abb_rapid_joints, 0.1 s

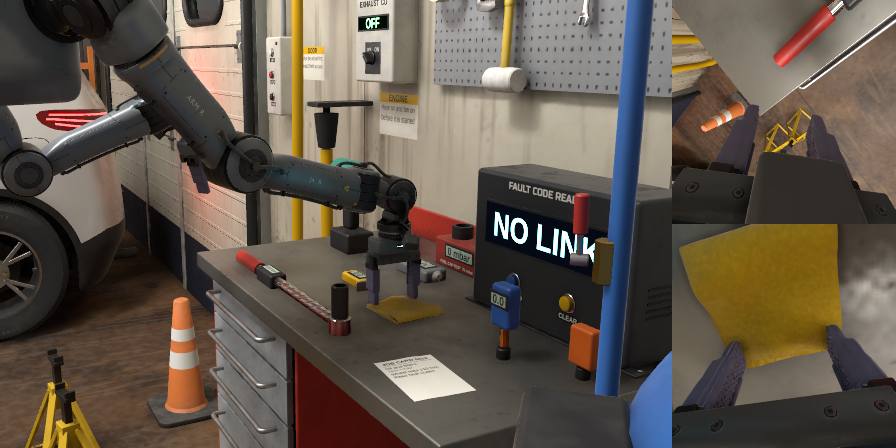R joints 35 7 14 44 15 -80 -93, 590 -399 21, 0 0 -100, -89 46 0, 82. L joints 21 -1 -24 99 -24 -101 -33, 545 66 216, 37 6 -93, -92 -16 -37, 50. Torso joints 618. Base. Camera -638 -1143 493, 79 57 -22, 59 -81 0
T_ROB_R: MoveAbsJ [35.3,6.6,13.8,44.3,15.5,-79.7,-92.8], vmax, fine, tool0;
T_ROB_R: g_MoveTo 81.6;
T_ROB_L: MoveAbsJ [20.7,-1.3,-23.5,98.7,-24.5,-100.8,-33.1], vmax, fine, tool0;
T_ROB_L: g_MoveTo 50.5;
Set_torso [617.7];
Set_base [0.0,0.0,0.0];

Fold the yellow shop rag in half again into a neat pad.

T_ROB_R: MoveAbsJ [33.3,5.6,10.9,52.0,17.4,-84.0,-92.0], vmax, fine, tool0;
